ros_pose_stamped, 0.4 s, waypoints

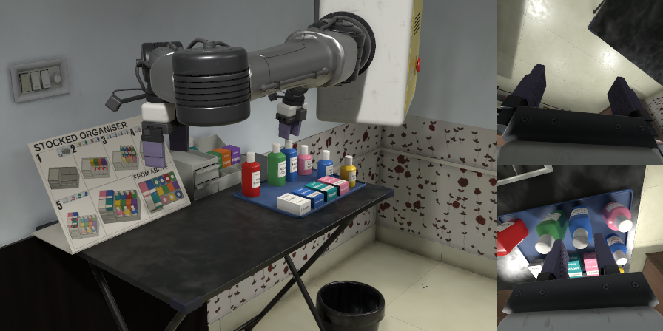R 317 -504 916, 12 -6 -99, -39 -92 0, 41. L 331 342 1109, 0 0 -100, 0 -100 0, 94. Base. Camera -176 1343 1467, 31 -89 -33, -95 -32 -1
right_pose: {position: {x: 0.3170, y: -0.5042, z: 0.9160}, orientation: {x: 0.977, y: -0.200, z: 0.066, w: 0.016}}
right_gripper: {position: 0.0407}
left_pose: {position: {x: 0.3305, y: 0.3417, z: 1.1088}, orientation: {x: -1.000, y: 0.001, z: 0.000, w: 0.000}}
left_gripper: {position: 0.0939}
base: {forward: 0.0000, left: 0.0000, turn_left: 0.000}

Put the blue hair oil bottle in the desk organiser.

right_pose: {position: {x: 0.3170, y: -0.5043, z: 0.8901}, orientation: {x: 0.978, y: -0.196, z: 0.066, w: 0.016}}
left_pose: {position: {x: 0.3306, y: 0.3418, z: 1.1088}, orientation: {x: -1.000, y: 0.001, z: 0.000, w: 0.000}}
